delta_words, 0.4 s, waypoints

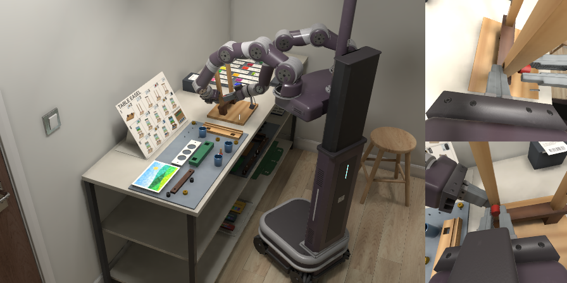R 78 1189 2200, -80 48 36, 41 1 91, 17. L 27 1213 2210, 40 70 59, 90 -16 -41, 0. Base. Camera 2112, 0 56 83, 100 0 0

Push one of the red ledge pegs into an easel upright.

R left 10 down 2 away 5 tipaway 0 close 17 L right 2 up 1 near 1 tipaway 0 B500500500
